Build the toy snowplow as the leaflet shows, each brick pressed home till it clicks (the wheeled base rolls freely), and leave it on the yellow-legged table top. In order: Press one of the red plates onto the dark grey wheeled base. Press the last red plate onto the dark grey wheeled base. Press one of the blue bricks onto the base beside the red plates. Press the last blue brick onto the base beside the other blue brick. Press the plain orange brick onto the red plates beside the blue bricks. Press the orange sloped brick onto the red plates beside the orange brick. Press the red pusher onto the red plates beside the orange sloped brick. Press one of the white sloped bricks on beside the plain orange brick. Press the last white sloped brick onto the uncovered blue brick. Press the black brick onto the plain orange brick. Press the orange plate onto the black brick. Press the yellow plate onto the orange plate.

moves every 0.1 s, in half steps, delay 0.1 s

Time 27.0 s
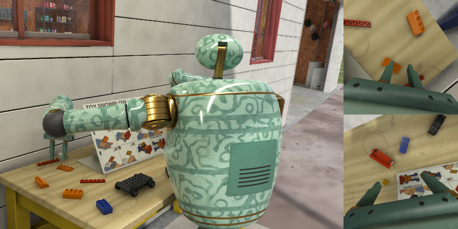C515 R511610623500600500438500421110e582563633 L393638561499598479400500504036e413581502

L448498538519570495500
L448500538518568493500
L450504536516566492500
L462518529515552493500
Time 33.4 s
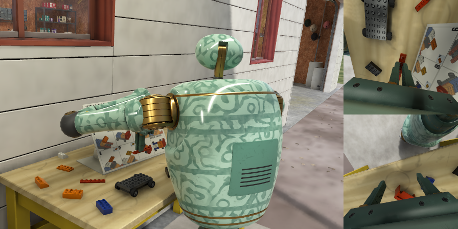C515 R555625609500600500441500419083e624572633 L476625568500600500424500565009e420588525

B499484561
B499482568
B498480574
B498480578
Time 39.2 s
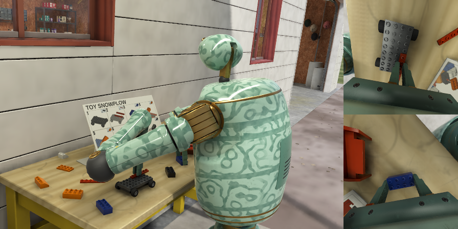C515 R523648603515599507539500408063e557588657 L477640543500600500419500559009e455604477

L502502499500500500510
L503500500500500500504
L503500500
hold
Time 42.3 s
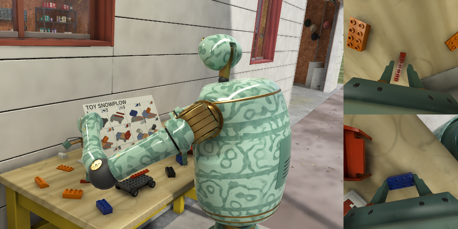C515 R523648603515599507539500408063e557588657 L431646539500600500480500598035e458608474

L499510498
hold
L502500499502500499500
hold
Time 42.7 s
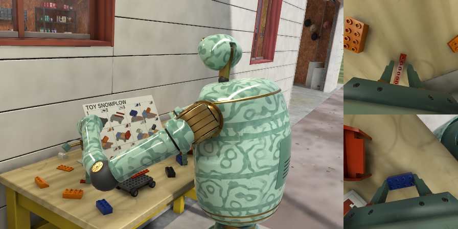C515 R523648603515599507539500408063e557588657 L431648539500600500480500598035e459610474

L500498500500500500465
L500498500
hold
hold
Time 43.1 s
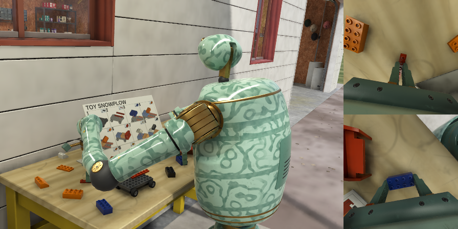C515 R523648603515599507539500408063e557588657 L431648539500600500480500598009e459610474

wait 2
L500486500
L503468500
L516444500500492500500
L534428498500482500500
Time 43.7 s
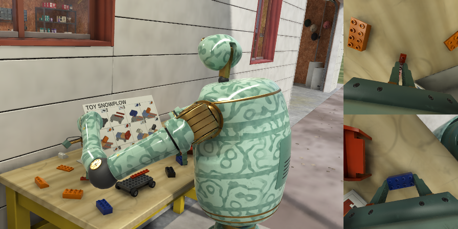C515 R523648603515599507539500408063e557588657 L432644539500600500479500598009e457608474

L567434496502470499500
L597454495500462497500e484456474
L617474494500456497500e489466480
L623486495500454497500e490470490
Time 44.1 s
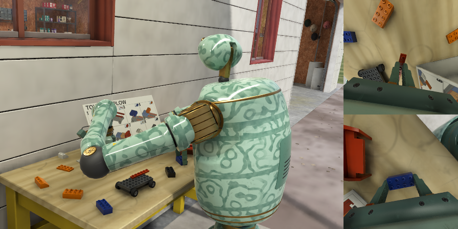C515 R523648603515599507539500408063e557588657 L447632538499600501458499591009e452597469

L624492493500454497500e488472502
L624492493500454497500e487474516
L621494493500458497500e487476529
L611502494500462497500e491484539
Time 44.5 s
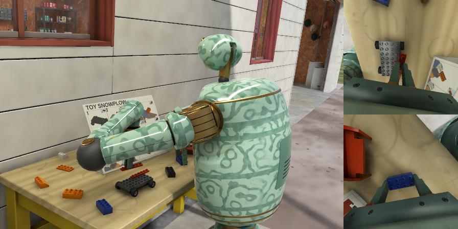C515 R523648603515599507539500408063e557588657 L472630537499600501431499572009e450591469

L580516496499474498500e498504533
L547530497499486498500e507522518
L520530499500494497500
L507524499
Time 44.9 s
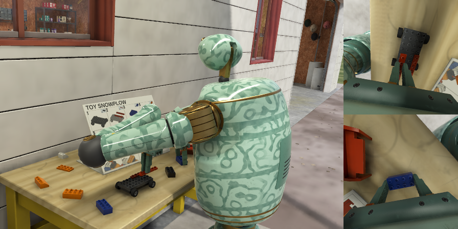C515 R523648603515599507539500408063e557588657 L486634536500600500420500560009e450591475

hold
L502504499
hold
hold
hold
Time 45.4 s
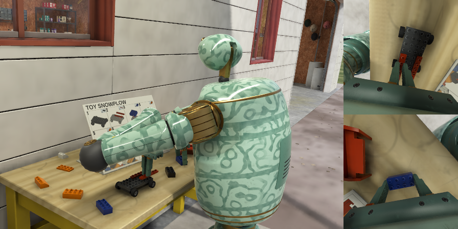C515 R523648603515599507539500408063e557588657 L487636536501600500420500560009e451594474

L503504500
L504510499
L502508499500502500500
hold
hold
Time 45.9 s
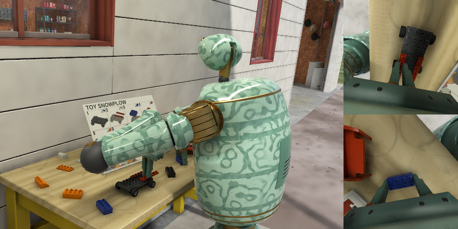C515 R523648603515599507539500408063e557588657 L487638536501600500420500560009e451596474

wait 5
L503508500
L503516500
L502520499
L500520497
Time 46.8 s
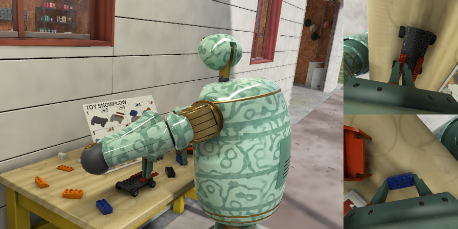C515 R523648603515599507539500408063e557588657 L487639536500600500420500560009e452597473

hold
L500518497
hold
hold
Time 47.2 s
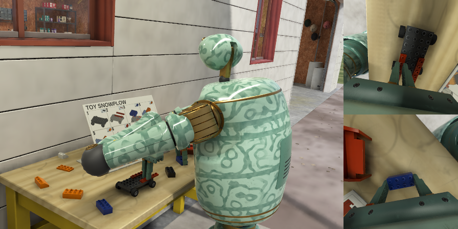C515 R523648603515599507539500408063e557588657 L487640536500600501420500560009e452597473

L502508499
L502502499500500500510
L503500500500500500504
hold
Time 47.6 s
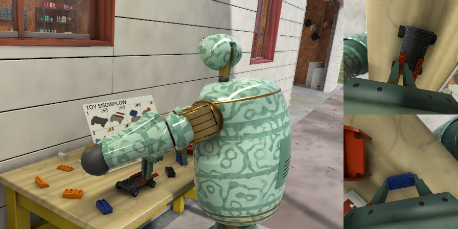C515 R523648603515599507539500408063e557588657 L487640536500600501420500561018e452597473

hold
L499498498500500500513
L500488500
L497476497501500502540
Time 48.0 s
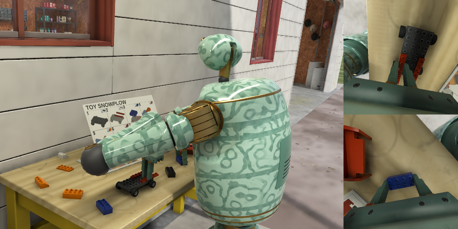C515 R523648603515599507539500408063e557588657 L487639536500600501420500560025e452597473

L486468480500504500540
L471466459500508500530e498476447
L455476433500514500500e512486407
L441490413498518501500e529490378
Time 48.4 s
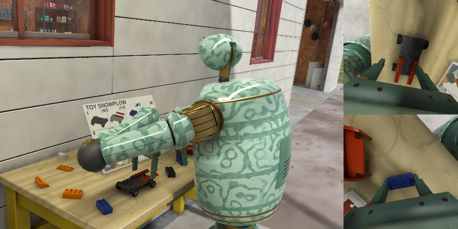C515 R523648603515599507539500408063e557588657 L483633530500600501423499564083e450592468

L435500403497522500500e542488369
L435502403497522500500e553482373
L434504404498524501500
L435504406498524501500
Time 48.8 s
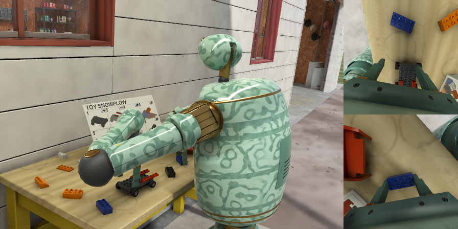C515 R523648603515599507539500408063e557588657 L470633511501600501433500575083e459590442

L439508410498522501500
L444514419498518501500
L463524445498512501500
L481534471498506501500
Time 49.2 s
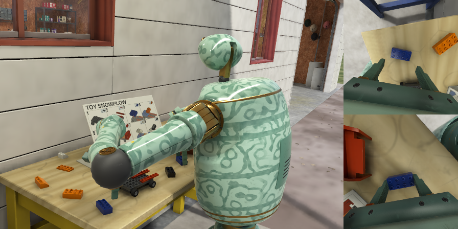C515 R523648603515599507539500408063e557588657 L457635493500600501445500583083e471580423

L495530491
L499520498
L501510502
hold
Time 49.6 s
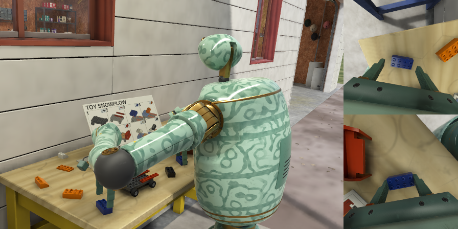C515 R523648603515599507539500408063e557588657 L456641491500600500446500584083e473580421

hold
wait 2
L501506502500498500500
L500516503500496500500
L499526506500494500500
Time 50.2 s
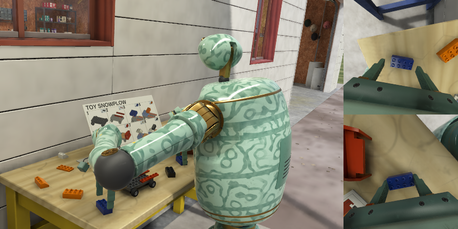C515 R523648603515599507539500408063e557588657 L456642492500600500445500584083e473580421

L499532506500494500500
L501526502500496500500
L502516499
L500508500
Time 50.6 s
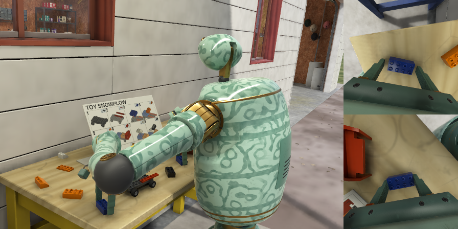C515 R523648603515599507539500408063e557588657 L456648492500600500442500582083e473583422

hold
hold
L502498499500500500467
hold
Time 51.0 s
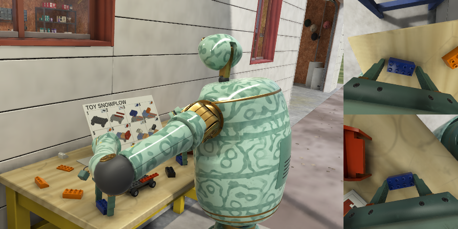C515 R523648603515599507539500408063e557588657 L456649492500600500442500582083e473584423

hold
hold
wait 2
L500488500
L503474503
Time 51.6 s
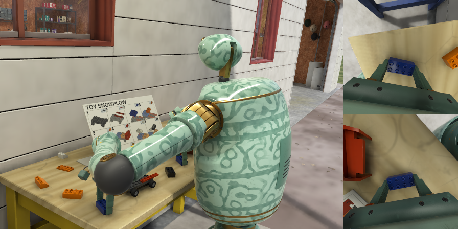C515 R523648603515599507539500408063e557588657 L456648492500600500442500582063e473584422

L511460520500496500500
L522452542500490500500
L535454570500484500500
L545462590500478500500
